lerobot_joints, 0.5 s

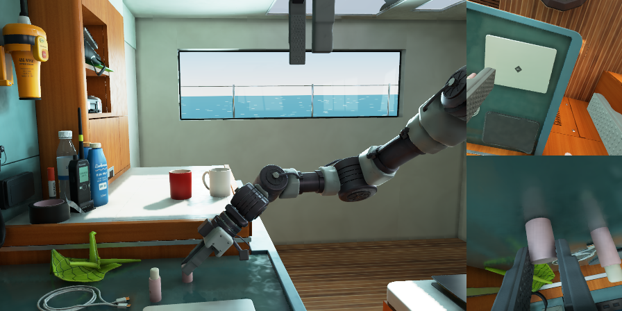R joints 24 50 -22 85 -40 -29 66, 638 -410 866, 72 6 -70, -9 100 0, 24. L joints 161 -10 -137 81 -26 76 -163, 443 -52 1324, 0 0 -100, 0 100 0, 104. Torso joints 767. Camera 580 430 1248, -8 -99 -13, -100 8 -1
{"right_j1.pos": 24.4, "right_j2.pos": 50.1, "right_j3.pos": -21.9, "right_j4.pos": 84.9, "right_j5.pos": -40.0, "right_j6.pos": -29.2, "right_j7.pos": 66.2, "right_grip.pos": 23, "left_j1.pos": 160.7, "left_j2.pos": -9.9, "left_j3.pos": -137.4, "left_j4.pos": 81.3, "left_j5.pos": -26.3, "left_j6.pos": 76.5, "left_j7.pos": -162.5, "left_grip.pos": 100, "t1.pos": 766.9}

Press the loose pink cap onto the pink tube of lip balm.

{"right_j1.pos": 35.7, "right_j2.pos": 47.7, "right_j3.pos": -21.8, "right_j4.pos": 88.7, "right_j5.pos": -54.4, "right_j6.pos": -37.1, "right_j7.pos": 76.4, "right_grip.pos": 0, "left_j1.pos": 160.6, "left_j2.pos": -9.9, "left_j3.pos": -137.5, "left_j4.pos": 81.2, "left_j5.pos": -26.3, "left_j6.pos": 76.5, "left_j7.pos": -162.6, "left_grip.pos": 100, "t1.pos": 766.8}
